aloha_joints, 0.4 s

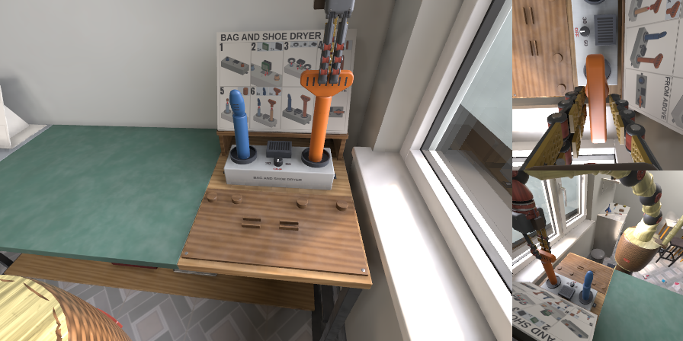R joints 19 48 8 43 0 81 -127, 787 -258 307, 0 0 -100, 95 31 0, 32. Torso joints 271. Base. Camera 182 -359 517, 67 34 -66, 42 -91 -5
[0.330, 0.837, 0.140, 0.748, 0.000, 1.408, -2.212, 0.24, 0.271, 0.000, 0.000, 0.000]

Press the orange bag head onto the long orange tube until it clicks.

[0.350, 0.624, 0.207, 0.942, 0.001, 1.360, -2.233, 0.24, 0.271, 0.000, 0.000, 0.000]
